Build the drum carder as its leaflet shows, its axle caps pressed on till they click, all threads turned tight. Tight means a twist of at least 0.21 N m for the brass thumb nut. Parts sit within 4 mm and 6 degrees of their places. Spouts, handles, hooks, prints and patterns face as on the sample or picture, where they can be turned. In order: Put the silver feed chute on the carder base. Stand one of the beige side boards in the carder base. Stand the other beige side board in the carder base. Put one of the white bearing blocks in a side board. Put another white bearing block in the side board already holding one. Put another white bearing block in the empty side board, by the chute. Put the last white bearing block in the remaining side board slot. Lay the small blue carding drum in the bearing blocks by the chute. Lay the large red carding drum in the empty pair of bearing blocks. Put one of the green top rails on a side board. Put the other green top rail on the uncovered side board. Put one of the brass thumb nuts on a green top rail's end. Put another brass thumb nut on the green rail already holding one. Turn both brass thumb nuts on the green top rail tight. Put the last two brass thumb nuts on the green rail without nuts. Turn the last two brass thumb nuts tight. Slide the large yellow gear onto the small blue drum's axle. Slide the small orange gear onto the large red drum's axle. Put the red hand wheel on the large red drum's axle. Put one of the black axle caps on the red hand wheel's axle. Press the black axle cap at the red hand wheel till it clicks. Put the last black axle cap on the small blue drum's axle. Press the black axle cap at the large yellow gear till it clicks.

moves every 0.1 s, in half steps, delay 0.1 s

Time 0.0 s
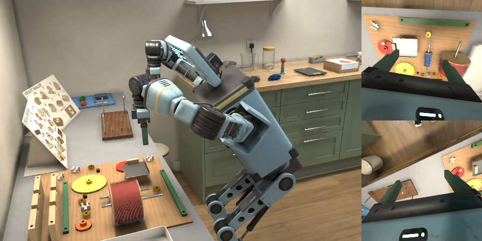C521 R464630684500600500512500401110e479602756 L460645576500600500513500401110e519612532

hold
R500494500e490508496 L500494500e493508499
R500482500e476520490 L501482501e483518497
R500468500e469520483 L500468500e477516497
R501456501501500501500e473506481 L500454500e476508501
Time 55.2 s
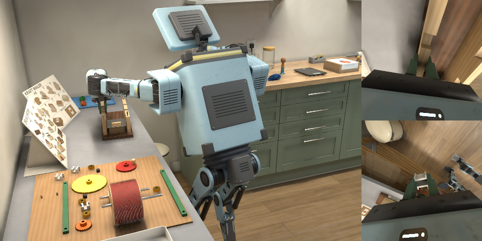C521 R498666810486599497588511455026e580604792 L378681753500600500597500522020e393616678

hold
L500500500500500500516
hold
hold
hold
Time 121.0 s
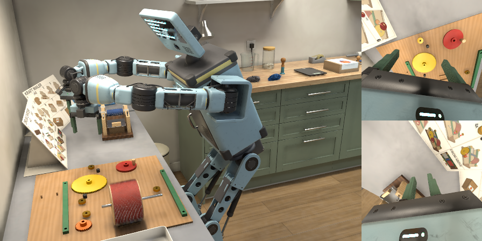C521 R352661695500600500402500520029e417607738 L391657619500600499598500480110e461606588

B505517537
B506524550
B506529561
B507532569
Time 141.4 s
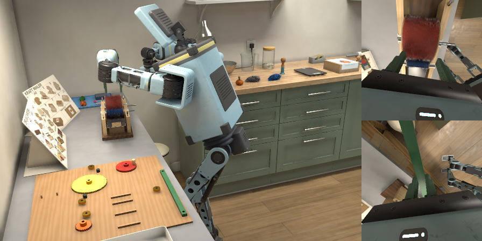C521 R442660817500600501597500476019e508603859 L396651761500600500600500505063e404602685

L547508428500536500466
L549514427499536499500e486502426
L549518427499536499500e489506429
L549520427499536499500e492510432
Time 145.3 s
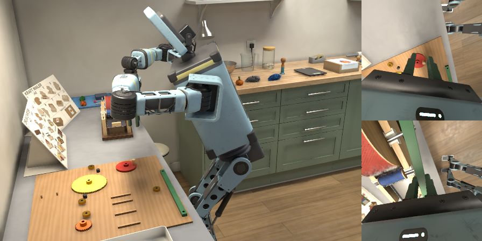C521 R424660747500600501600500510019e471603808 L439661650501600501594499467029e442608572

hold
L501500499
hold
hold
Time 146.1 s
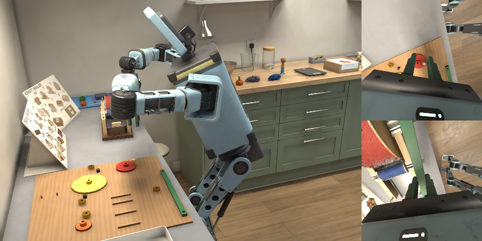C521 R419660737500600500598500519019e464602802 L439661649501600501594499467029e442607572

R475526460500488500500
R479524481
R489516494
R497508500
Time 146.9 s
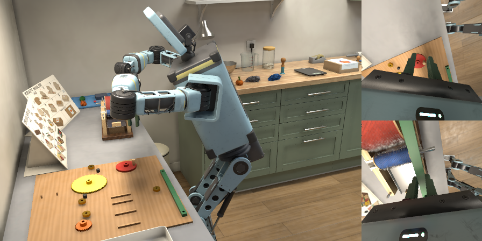C521 R416664733500600501597500522019e458603797 L439661650501600501594499467029e442607572

hold
hold
R499500501
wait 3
R499506501500500503500
R499510504501500504500
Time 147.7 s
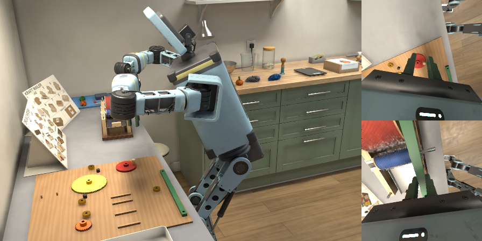C521 R416665733499600501597501522019e458604798 L439661650501600501594499467029e442607572

R500510503501500504500
R500508500501500504500
R501508499
R504508499503498503500
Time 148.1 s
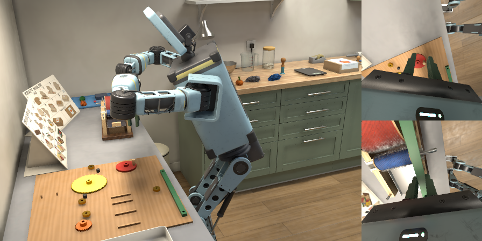C521 R416667733496600501597503522019e459604798 L439661650501600501594499467029e442608572

R504508499
R501510499504498501500
R500512500
R500512500504500501500e496498496
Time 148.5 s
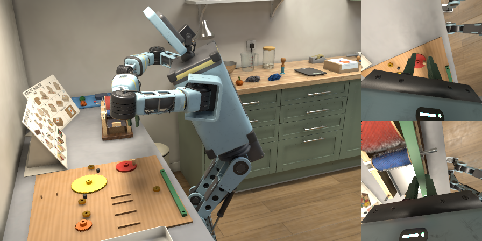C521 R416669733495600503597504523019e458605798 L439661650501600501594499467029e442607572

R499508501e499496499
R499504501500502500500e501496501
R500502503499502499500
R501502501499504499500
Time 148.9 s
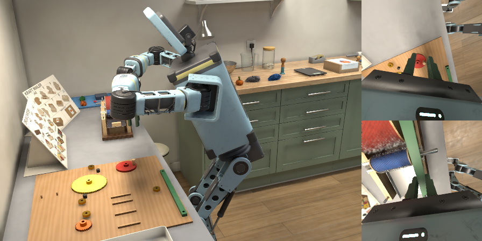C521 R416670733495600504597504522019e458604797 L439661650501600501594500467029e442607572

R501506501496502499500
R500508500496502499500
R500510500496502496500
R500510500496500496500
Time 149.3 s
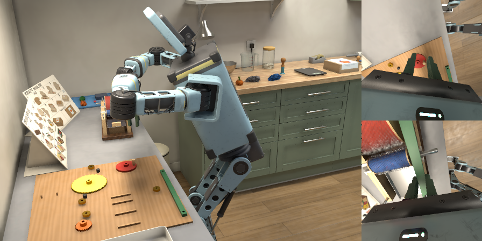C521 R416672733497600501598503522019e458606798 L439661650501600501594499467029e442608572

R499506499497500494500
R499504499500500494500
hold
R500502500
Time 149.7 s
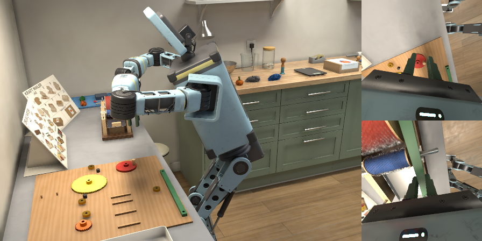C521 R416673733500600500598500522019e458607798 L439661650501600501594499467029e442608572

hold
hold
R500502500500500500510
hold
hold
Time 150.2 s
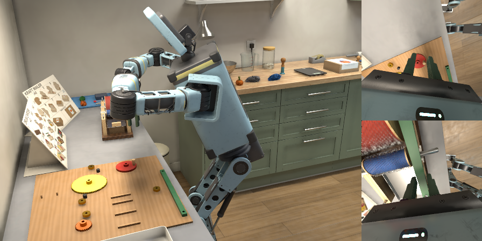C521 R416673733500600499598500522029e458607798 L439661650501600501594499467029e442608572

hold
R499488501
R497470500
R480456500501506501512
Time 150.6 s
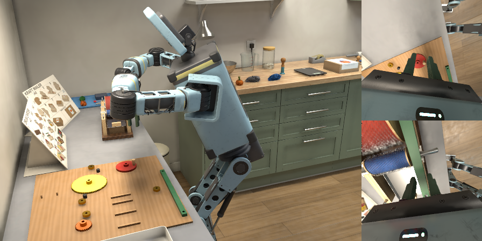C521 R415670733500600500598500522029e458606798 L439661650501600501594499467029e442608572

R455452497500516500500
R426462494500522500500
R407484494500526500500
R398504494500526500500
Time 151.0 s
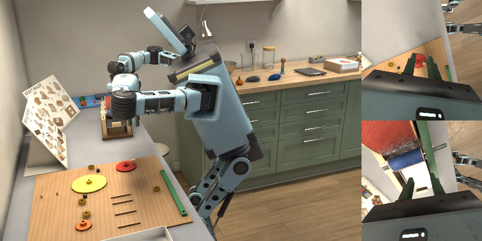C521 R401663732500600500600500507041e453603791 L439661650501600501594499467029e442607572

R397514495500526500500e455504435
R397516495500524500500
R398516494500524503500
R410516494500522503500
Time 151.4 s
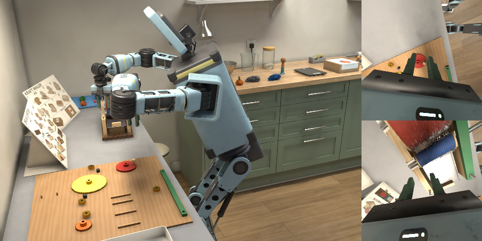C521 R379666731501600500599499489041e443605775 L439661650501600500594499467029e442607572

R428510495500518503500
R453508498500512500500
R479506498
R494502500
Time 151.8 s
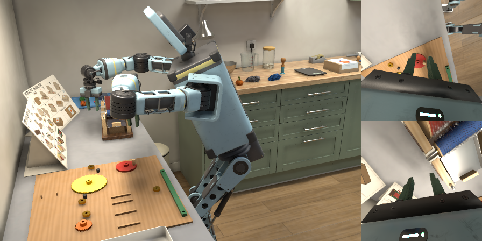C521 R369668730501600499598499479041e438608764 L439661650501600501594499467029e442607572

hold
hold
B500502503
B499507514
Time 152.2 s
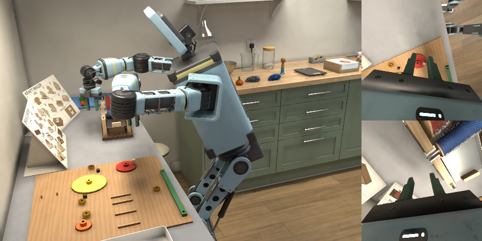C521 R368668730500600499598500480041e438608763 L439661649501600500594499467029e443607572

B497514529
B496521544
B495526555
B494530563
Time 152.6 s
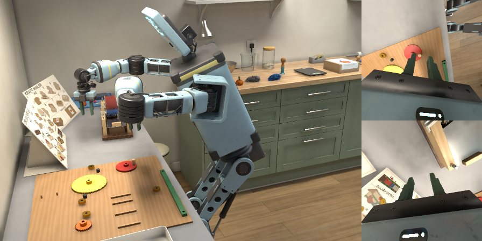C521 R364668696500600499600500494041e430608744 L445661627501600501598499481029e457607554

B493533567
B493533568
B493531565
B494528559
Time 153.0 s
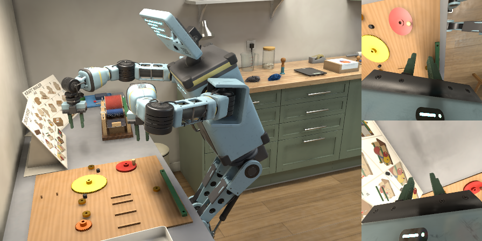C521 R367668649500600500599500514041e422608709 L460661597500600501600500501029e486607528

B495523549
R499500504499500501500 B496517536
B498510520
R499500504 B500504509
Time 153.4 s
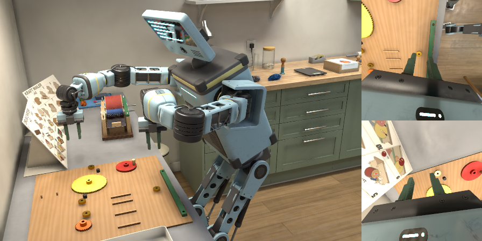C521 R372667628500600500597500523041e420608689 L469661584500600501600500510029e505607516

B502505512
B504512526
B505520543
B506527556
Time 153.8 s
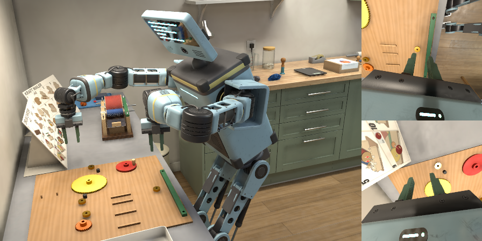C521 R375668607500600499595500532041e418608676 L476661573501600501598499519029e515607510

B507532565
B508534570
B508534571
B507532567
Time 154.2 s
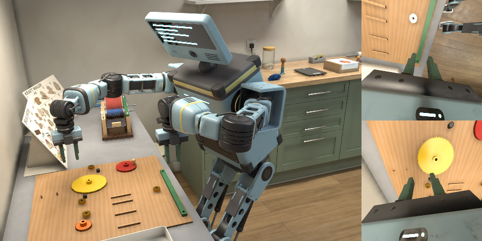C521 R390668559500600499586500551041e418608636 L496661546500600501592499539029e547607493

B506529560
B506524550
B504517536
B502509520
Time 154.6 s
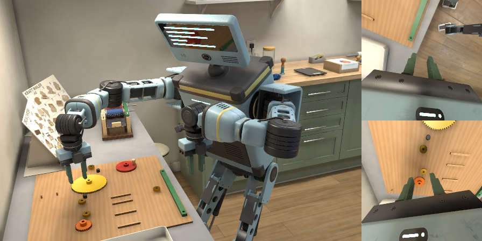C521 R406668530500600500578500562041e424608607 L513661531500600501586499551029e573607485

hold
hold
hold
hold
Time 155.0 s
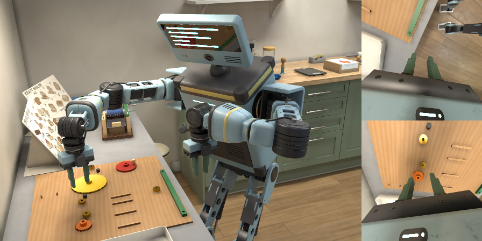C521 R406668530500600499578500562041e424608605 L512661532500600501586499551029e574607485

hold
hold
hold
R500524500 L482520510500504500500
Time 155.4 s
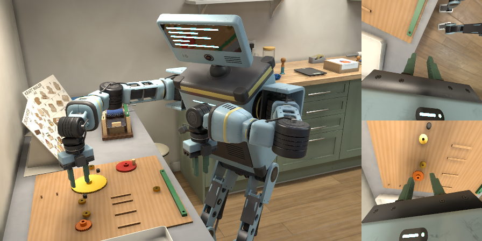C521 R406668530500600499578500562041e424608605 L512661532500600501586500551029e574607485

R503550497 L465544521500510500500
R504576496 L450562529500516500500
R506584497 L443570531500518500500
R507580499500498500500 L442576532500518500500
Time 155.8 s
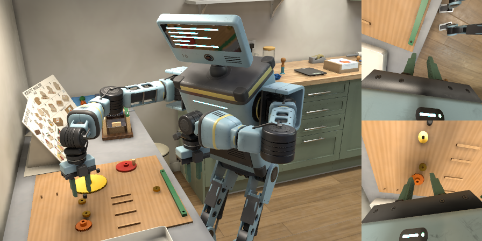C521 R407682529500600499578500562041e425615604 L503673537500600501591499542029e562614488

R504568499499498501500 L445580532500516500500
R501552499 L456578527499516501500
R500538500 L470574518500514503500e467536518
R501520499 L483558508501510501500
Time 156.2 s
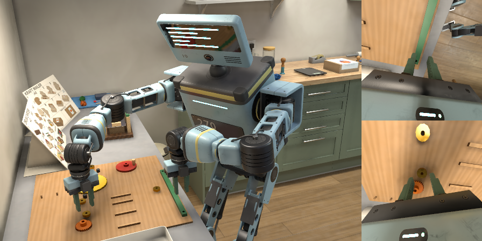C521 R408694529500600499578501563041e426622603 L493691543500600501595499531029e551623493

R501508499 L491542503
L499524501
L501510501
L500502500499500501500
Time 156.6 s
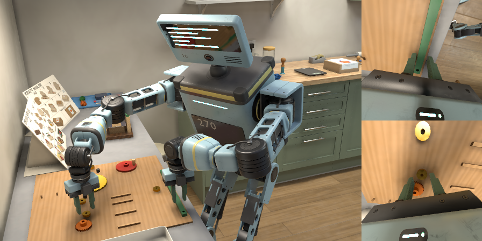C521 R408695529500600499578501563041e426622603 L493695543500600501596499530029e550626494

hold
hold
hold
R499512504500502500500 L499510501
R497524506501504499500 L500522503500502500500
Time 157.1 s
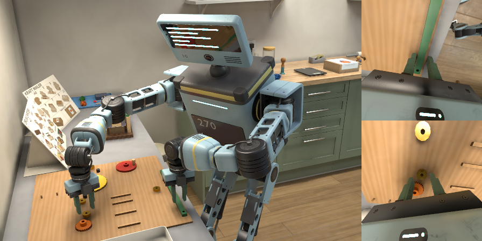C521 R408696529500600499578501562041e426623603 L493697544500600501596500529029e550627494

R497530503 L500530503
R500526500 L500526500
L500516500
R500506500
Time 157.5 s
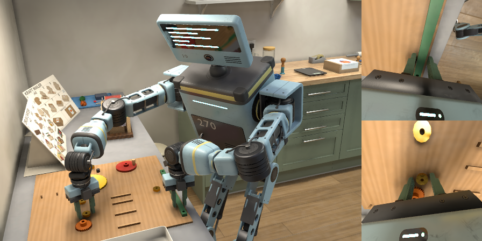C521 R408701529501600500579500561041e427626602 L493701544500600501596500529029e550630494

hold
hold
R500500500500500500460 L500500500500500500471
hold
